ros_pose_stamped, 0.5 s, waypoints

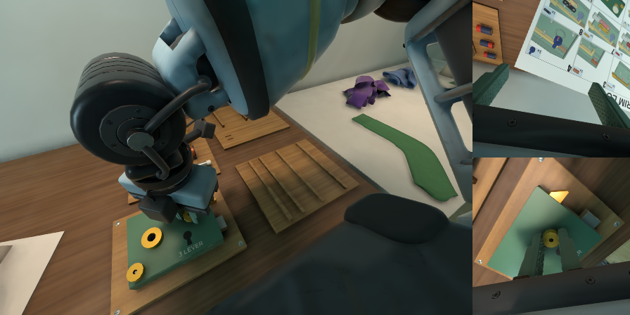R 372 -13 60, 0 1 -100, -65 -76 0, 20. L 397 300 317, 41 0 -91, 0 100 0, 110. Base. Head -27 48. Camera 228 -36 338, 60 -31 -74, -45 -89 0
right_pose: {position: {x: 0.3716, y: -0.0132, z: 0.0601}, orientation: {x: -0.939, y: 0.344, z: 0.001, w: 0.002}}
right_gripper: {position: 0.0203}
left_pose: {position: {x: 0.3969, y: 0.2998, z: 0.3167}, orientation: {x: 0.000, y: 0.977, z: -0.001, w: 0.212}}
left_gripper: {position: 0.1100}
base: {forward: 0.0000, left: 0.0000, turn_left: 0.000}
head: {pan: -0.472, tilt: 0.830}

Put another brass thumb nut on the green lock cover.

right_pose: {position: {x: 0.3717, y: -0.0131, z: 0.0601}, orientation: {x: -0.854, y: 0.520, z: -0.001, w: 0.002}}
right_gripper: {position: 0.0000}
left_pose: {position: {x: 0.3968, y: 0.2998, z: 0.3170}, orientation: {x: 0.000, y: 0.977, z: -0.001, w: 0.212}}
base: {forward: -0.0001, left: 0.0000, turn_left: 0.000}
head: {pan: -0.470, tilt: 0.829}
